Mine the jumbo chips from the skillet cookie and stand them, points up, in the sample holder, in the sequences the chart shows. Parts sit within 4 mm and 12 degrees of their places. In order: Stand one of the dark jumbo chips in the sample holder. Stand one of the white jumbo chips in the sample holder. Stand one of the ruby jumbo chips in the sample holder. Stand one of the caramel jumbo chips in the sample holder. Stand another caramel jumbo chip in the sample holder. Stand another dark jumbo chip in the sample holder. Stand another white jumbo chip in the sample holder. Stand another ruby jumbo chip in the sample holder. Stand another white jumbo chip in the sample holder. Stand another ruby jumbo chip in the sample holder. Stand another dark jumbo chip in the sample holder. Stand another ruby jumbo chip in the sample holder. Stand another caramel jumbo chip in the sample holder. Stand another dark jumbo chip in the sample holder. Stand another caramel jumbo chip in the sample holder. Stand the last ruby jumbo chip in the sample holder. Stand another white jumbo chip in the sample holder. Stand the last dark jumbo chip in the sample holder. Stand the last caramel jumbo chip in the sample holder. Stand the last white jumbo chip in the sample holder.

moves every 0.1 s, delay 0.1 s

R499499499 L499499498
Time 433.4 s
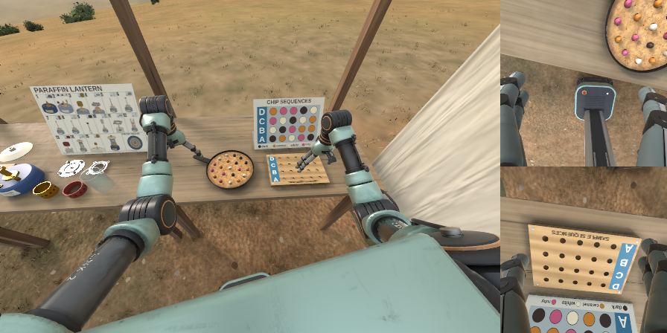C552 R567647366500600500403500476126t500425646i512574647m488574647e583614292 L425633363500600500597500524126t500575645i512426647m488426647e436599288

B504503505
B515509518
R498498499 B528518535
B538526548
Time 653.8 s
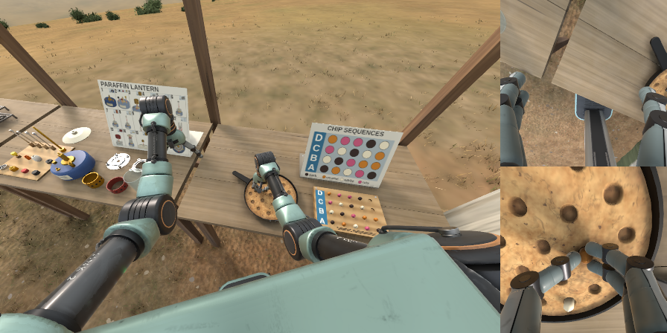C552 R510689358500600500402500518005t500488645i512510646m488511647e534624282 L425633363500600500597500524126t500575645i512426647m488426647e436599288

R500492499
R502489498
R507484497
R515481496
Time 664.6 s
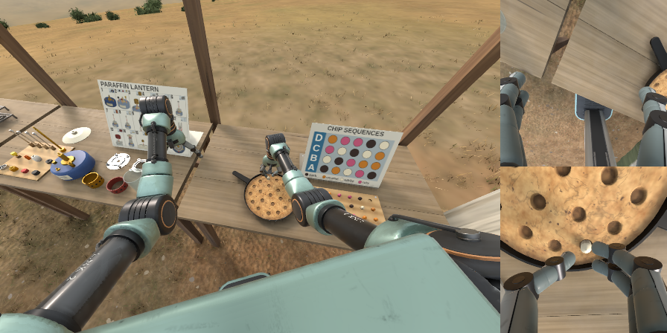C552 R522683378500600500402500518018t500482645i512517646m488517646e540614301 L425633363500600500597500524126t500575645i512426647m488426647e436599288

R499512499
R500509499
R500506499
R500504499
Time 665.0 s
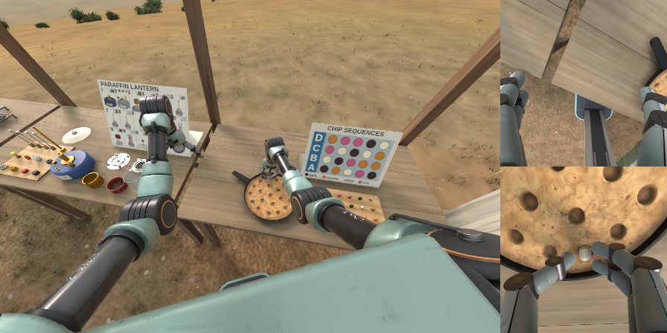C553 R522689378500600500402500518018t500482645i512517646m488517646e540612302 L425633363500600500597500524126t500575645i512426647m488426647e436599288

hold
hold
Rt500503501i500497501m500497501
Rt500504500i500496500
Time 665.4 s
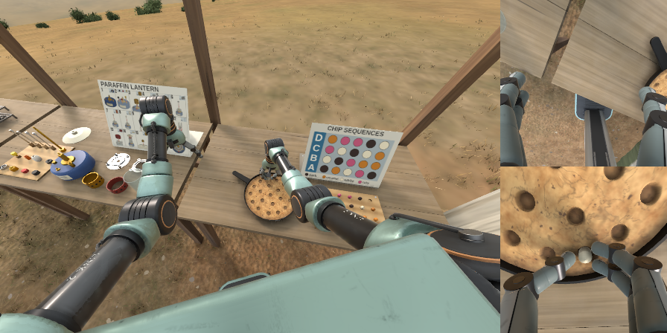C552 R522690379500600500402500518018t500482645i512517646m488517646e540612303 L425633363500600500597500524126t500575645i512426647m488426647e436599288

Rt500499500i500495500m500496500
Rt500498500i500495500m500494500
R501500498i500495500
Ri500495500m500495500
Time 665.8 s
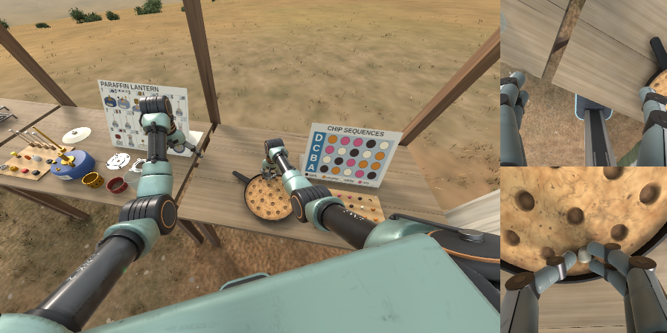C552 R521690379500600500402500518013t500482645i512512647m488512647e540612303 L425633363500600500597500524126t500575645i512426647m488426647e436599288

Ri500497500m500495500
Ri500501500m500495500
Rt500502499i500499499m500499499
Rt500506498i500496498m500497498
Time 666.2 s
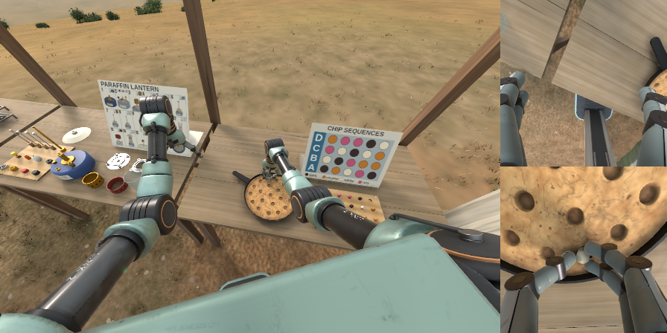C552 R521690379500600500402500518010t500482645i512510647m488508647e540612303 L425633363500600500597500524126t500575645i512426647m488426647e436599288

Rt500509497i500492497m500495497
Rt500509497i500492497m500494497
Rt500507497
Rm500494498
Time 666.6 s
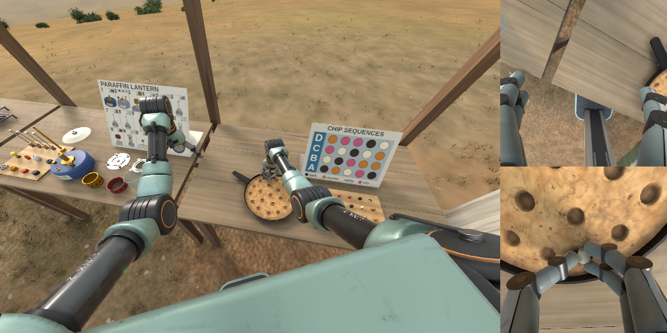C553 R522690378500600500402500518006t500485644i512509646m488507646e540612303 L425633363500600500597500524126t500575645i512426647m488426647e436599288

Ri500492497
hold
hold
R501498498
R501497498
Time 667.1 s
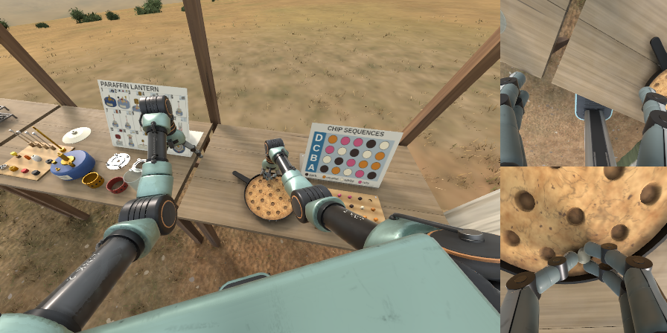C553 R522690378500600500402500518005t500485644i512509646m488507646e540612303 L425633363500600500597500524126t500575645i512426647m488426647e436599288

R501495499
R500493498
R500491498
R501489498
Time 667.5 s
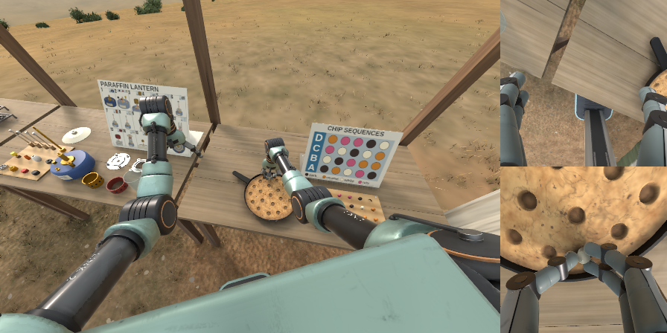C553 R522689378500600500402500518005t500485644i512508646m488506646e540613302 L425633363500600500597500524126t500575645i512426647m488426647e436599288

R506484497
R513481496
R527480492
R539483489
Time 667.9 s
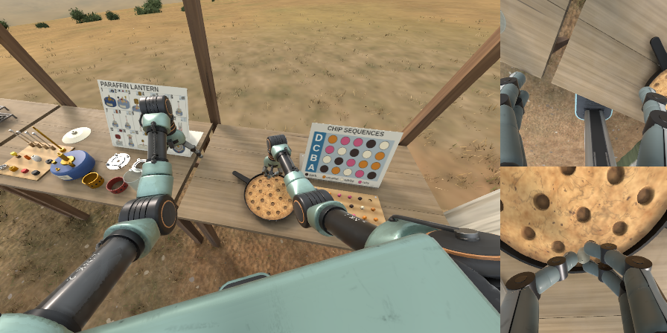C553 R524683377500600500402500518005t500485644i512508646m488506646e542615300 L425633363500600500597500524126t500575645i512426647m488426647e436599288

R547489486
R552494485
R553498485
R553499486
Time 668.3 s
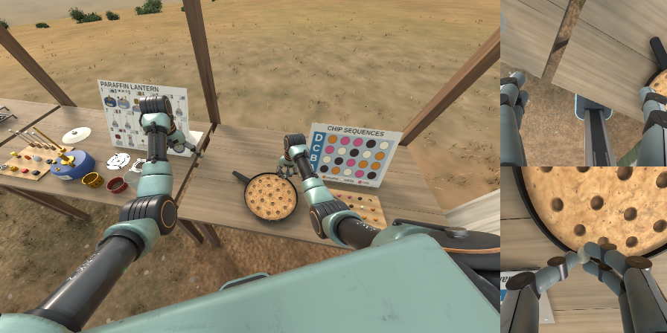C552 R543678373500600500402500518005t500485644i512508646m488506646e556620293 L425633363500600500597500524126t500575645i512426647m488426647e436599288

R552499486
R553499485
R553499485
R552499485
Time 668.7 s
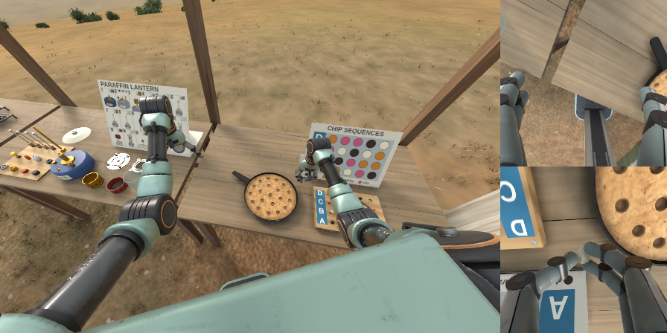C553 R566678367500600500402500518005t500485644i512508646m488506646e575620287 L425633363500600500597500524126t500575645i512426647m488426647e436599288

R553499485
R551499485
R553498485
R552498485
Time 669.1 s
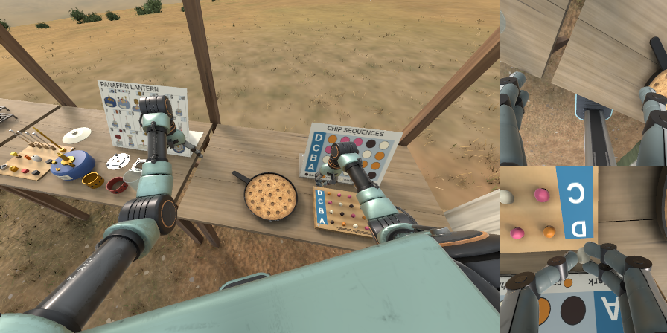C552 R588678361500600500402500518005t500485644i512508646m488506646e593615281 L425633363500600500597500524126t500575645i512426647m488426647e436599288

R552499485
R553499484
R551499485i500492497m500497499
R551499485
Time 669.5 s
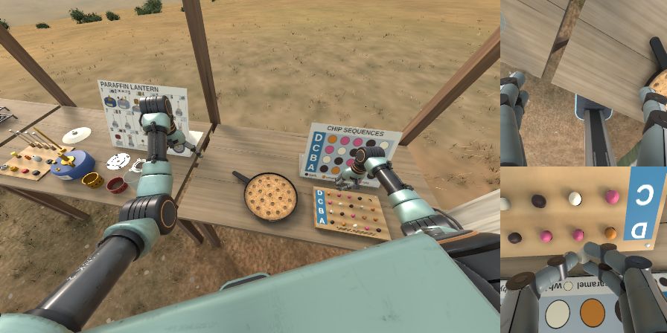C552 R611678355500600500402500518005t500485644i512508646m488506646e607605276 L425633363500600500597500524126t500575645i512426647m488426647e435599288

R553501484
R550502485
R547503486
R542504487
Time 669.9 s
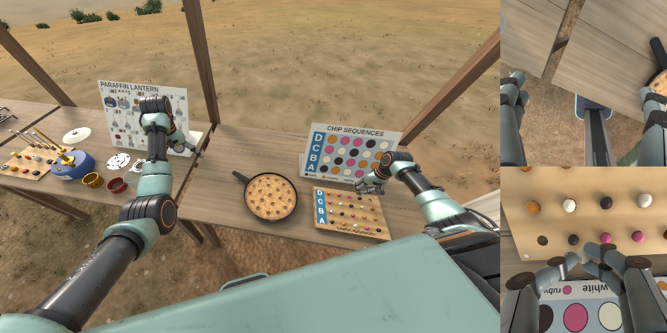C552 R633679349499600500402499518005t500485644i512508646m488506646e614598275 L425633363500600500597500524126t500575645i512426647m488426647e435599288

R528503491
R517501494
R507500497
hold
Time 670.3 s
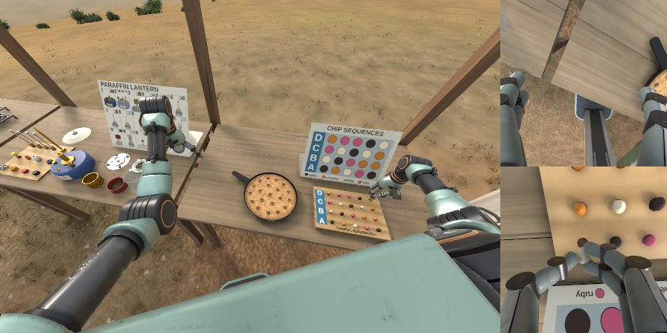C552 R646681346499600500402499518005t500485644i512508646m488506646e614596278 L425633363500600500597500524126t500575645i512426647m488426647e435599288

hold
R499498498
R499499498
R498503498
R497507498
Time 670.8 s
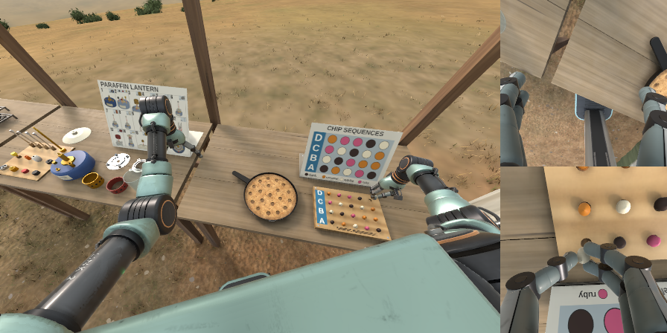C552 R647681346500600500402500518005t500485644i512508646m488506646e614596278 L425633363500600500597500524126t500575645i512426647m488426647e435599288

R496511499
R497512499
R498511499
R499509498
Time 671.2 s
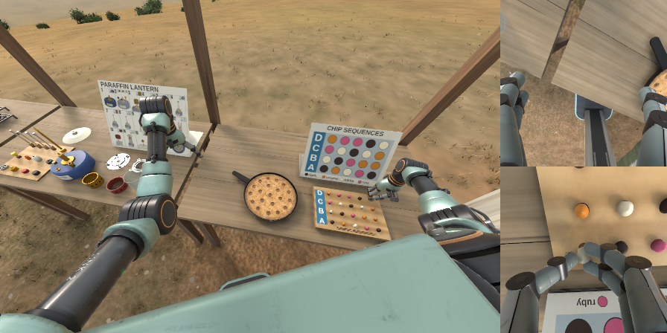C552 R646686346500600500402500518005t500485644i512508646m488506646e611598280 L425633363500600500597500524126t500575645i512426647m488426647e435599288

R499505498
R499503499
hold
R499499498
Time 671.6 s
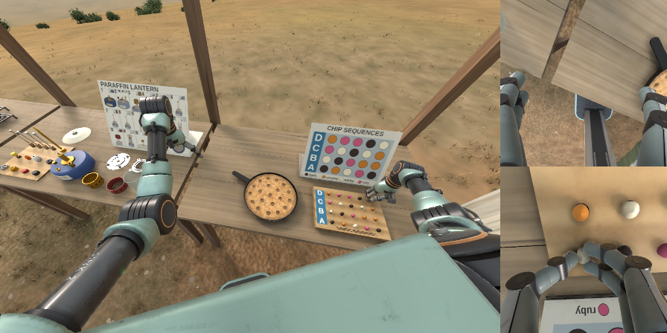C552 R646690346500600500402500518005t500485644i512508646m488506646e609600282 L425633363500600500597500524126t500575645i512426647m488426647e435599288

hold
hold
Rt500505499i500494498
Rt500502499i500498499m500499499
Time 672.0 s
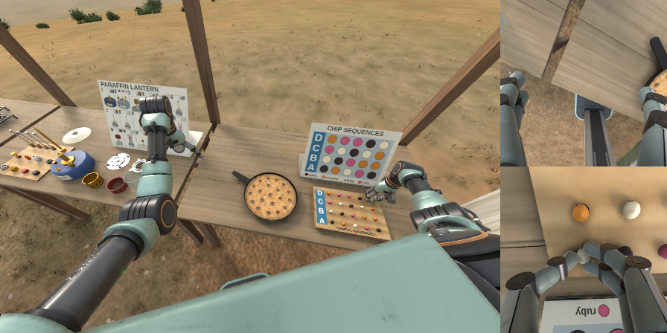C552 R646690346500600500402500518005t500485644i512508646m488506646e609600282 L425633363500600500597500524126t500575645i512426647m488426647e435599288

Rt500499500i500501500m500501500
Rt500498500i500502500m500502500
Rt500497500i500504500m500504500
Rt500496500i500504500m500504500
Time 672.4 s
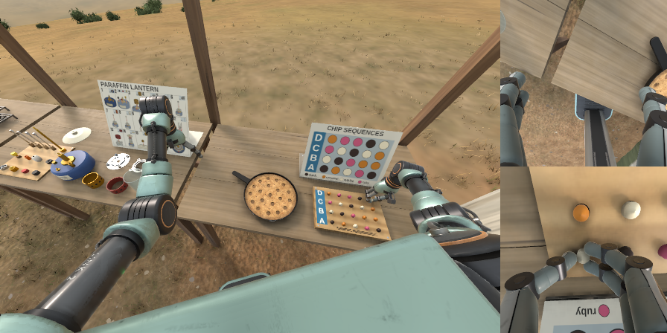C552 R646690346500600500402500518008t500483645i512509646m488507646e609600282 L425633363500600500597500524126t500575645i512426647m488426647e435599288

R499498499i500504500m500504500
Rt500497500
Ri500503500m500503500
R499494498t500501500i500504500m500506500
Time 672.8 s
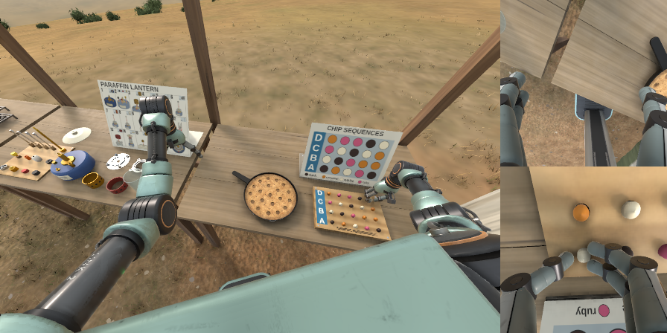C552 R646690346500600500402500518016t500480645i512513646m488511646e609600282 L425633363500600500597500524126t500575645i512426647m488426647e435599288

R499488498t500503501m500505501
R500481498m500504501
R499475499t500496501i500507501m500508501
R500469498t500487500i500514500m500514500
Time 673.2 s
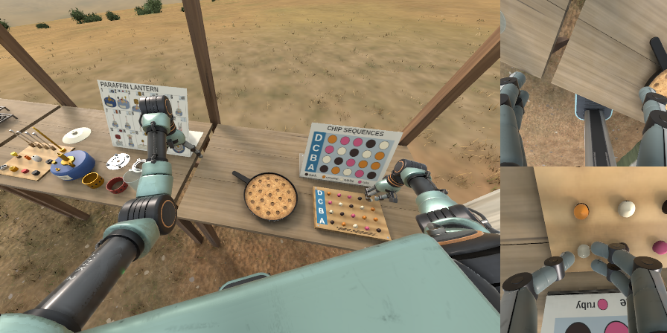C552 R646686345500600500402500518018t500481645i512517646m488516646e612598279 L425633363500600500597500524126t500575645i512426647m488426647e435599288

R500464498t500488500i500513500
R499463498i500508500
R499465499
R499469499
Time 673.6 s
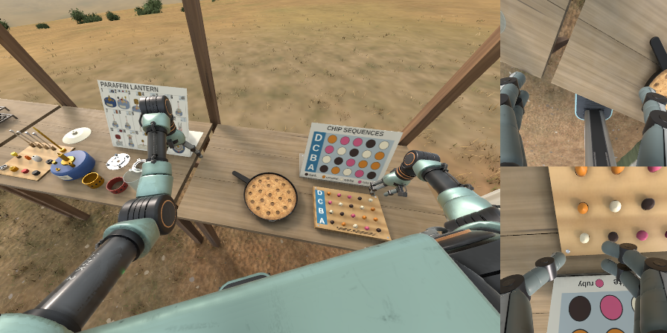C552 R646672346500600500402500518043t500469646i512529646m488529646e619589274 L425633363500600500597500524126t500575645i512426647m488426647e435599288

R499474498
R499480498
R498487498
R498492498
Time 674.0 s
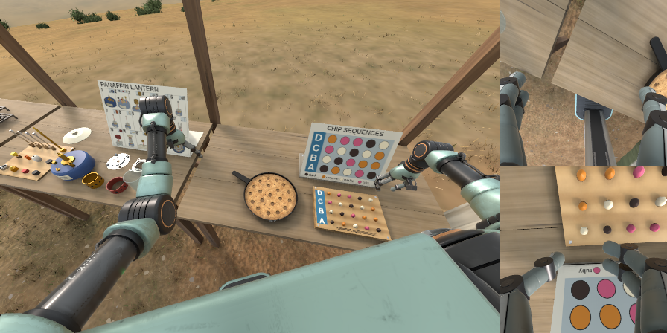C552 R647661346500600500402500518044t500469645i512530646m488530646e625580272 L425633363500600500597500524126t500575645i512426647m488426647e435599288

hold
hold
hold
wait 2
R499498497
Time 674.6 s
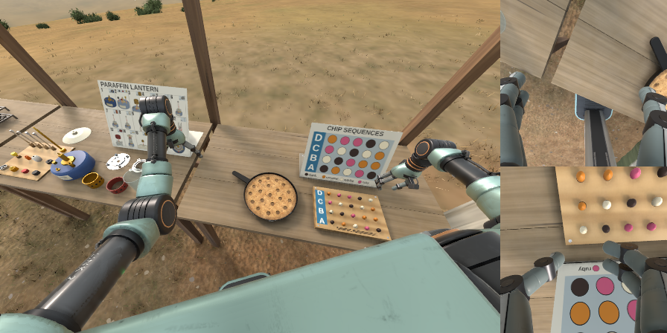C552 R646660346500600500402500518044t500469645i512530646m488530646e625578272 L425633363500600500597500524126t500575645i512426647m488426647e435599288

hold
hold
hold
hold
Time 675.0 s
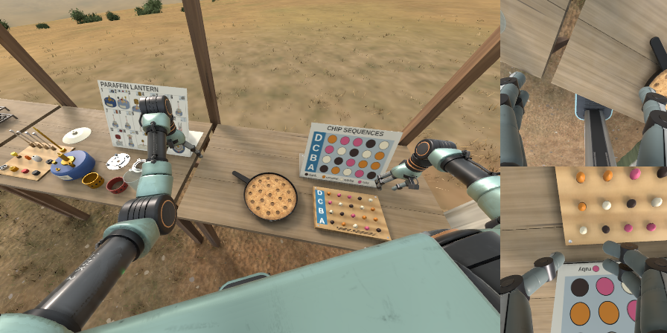C552 R646660345500600500402500518044t500469645i512530646m488530646e625577272 L425633363500600500597500524126t500575645i512426647m488426647e435599288

hold
hold
hold
hold
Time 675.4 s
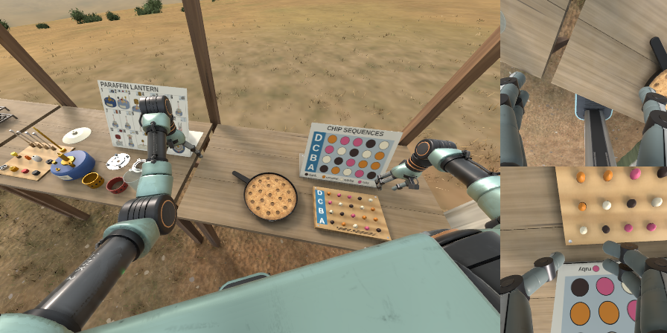C552 R646660345500600500402500518044t500469645i512530646m488530646e625577272 L425633363500600500597500524126t500575645i512426647m488426647e435599288

hold
hold
hold
hold
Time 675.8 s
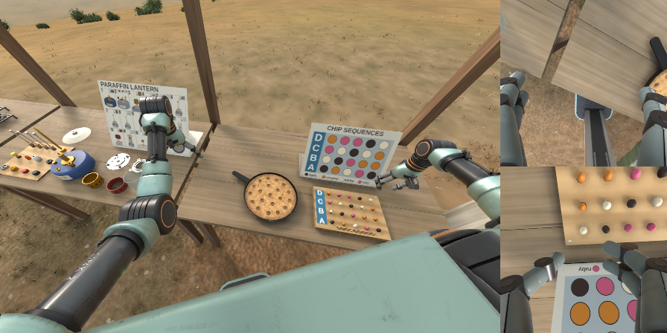C552 R646660345500600500402500518044t500469645i512530646m488530646e625577272 L425633363500600500597500524126t500575645i512426647m488426647e435599288

done
